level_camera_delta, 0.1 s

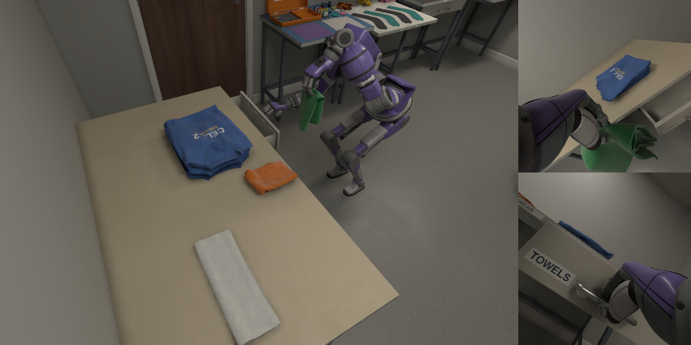R 58 1007 1351, -65 68 -35, -59 -74 -33, 6, tips 16 38 123, 20 58 125, 4 59 124, -12 60 121. L 224 654 1092, 0 100 -1, 88 1 48, 5, tips 9 -39 123, 21 -57 125, 4 -61 125, -12 -57 123. Base. Camera 1697, 1 73 69, 100 -2 0

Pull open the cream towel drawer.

R506500503501501499494t503524489i499485494m500494497r500496499 L500500500500500500495t508482493i498509497m500506498r499502499 B500500500
